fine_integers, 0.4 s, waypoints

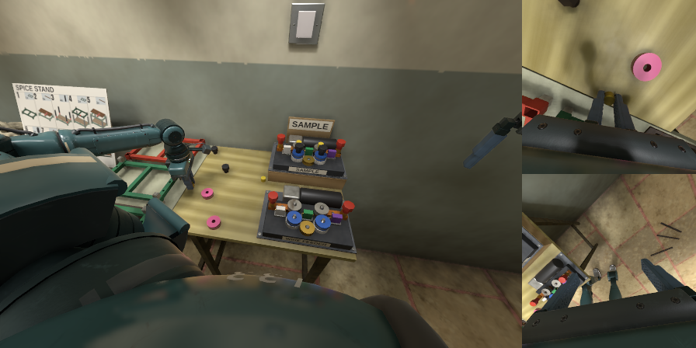R 546 -194 263, 0 0 -100, 0 -100 0, 110. L 298 502 20, 0 0 -100, -76 -65 0, 18. Base. Camera 96 48 480, 59 42 -69, 58 -81 0
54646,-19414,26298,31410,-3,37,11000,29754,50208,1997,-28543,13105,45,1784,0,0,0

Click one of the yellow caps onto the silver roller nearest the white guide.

54637,-19441,26294,31412,-3,40,11000,30710,46895,7629,-28548,13102,37,988,3,2,0
